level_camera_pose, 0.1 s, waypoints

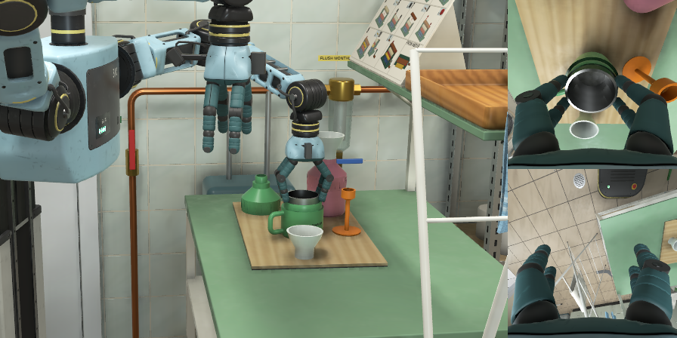R -33 271 1225, 0 100 0, 13 0 99, 112, tips 19 -66 131, 19 66 131, -19 66 131, -19 -66 131. L 118 529 1793, 0 100 0, 99 0 12, 63, tips 19 38 131, 19 -41 131, -19 -41 131, -19 39 131. Base. Camera 632, 0 26 97, 100 -2 0
R492568556500600500513500599112t500500500i500500500m500500500r500500500 L530632698500600500599500512063t500500500i500500500m500500500r500500500 B500500500

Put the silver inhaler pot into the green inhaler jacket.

L529632698501600500599499511076t499507500i500494500m500494500r500507500
